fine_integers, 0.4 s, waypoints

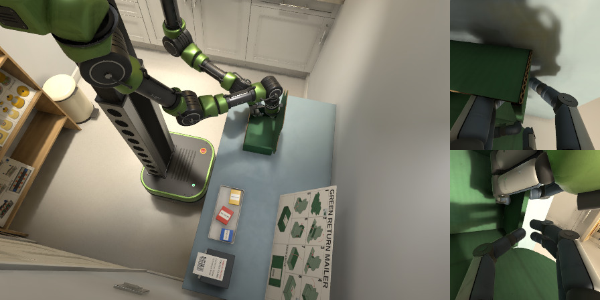R 537 128 985, 2 55 -84, -32 80 51, 6, tips 0 -7 141, 12 16 147, -12 16 147. L 489 125 925, 45 -15 -88, 5 99 -14, 6, tips 0 13 145, 12 -10 146, -12 -10 145. Base. Camera 475 -634 2105, -8 40 -91, 97 22 1
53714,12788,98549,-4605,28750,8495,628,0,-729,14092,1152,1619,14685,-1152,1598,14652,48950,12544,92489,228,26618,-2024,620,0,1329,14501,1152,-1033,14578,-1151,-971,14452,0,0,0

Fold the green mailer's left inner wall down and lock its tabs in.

53363,13227,98209,-4578,28922,8377,4897,0,-4961,14903,1152,1637,14694,-1151,1590,14691,48936,12600,92211,256,26661,-2032,0,0,1178,14451,1152,-871,14534,-1151,-776,14405,0,-6,-2
